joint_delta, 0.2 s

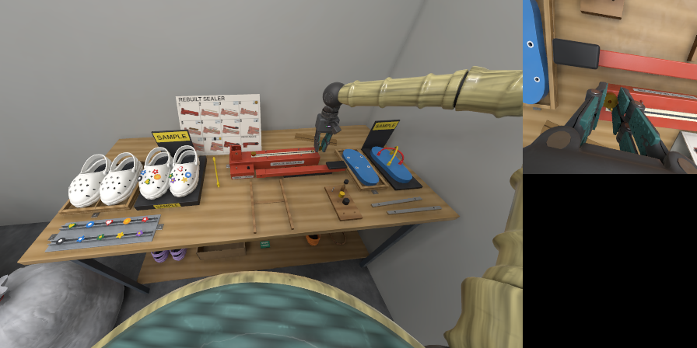R joints 119 37 53 92 -67 -72 -138, 815 -218 124, 0 0 -100, -3 100 0, 20. Torso joints 578. Base. Camera 131 5 608, 70 5 -71, 7 -100 0

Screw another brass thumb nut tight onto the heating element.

R479479515459499496414496 B500500500
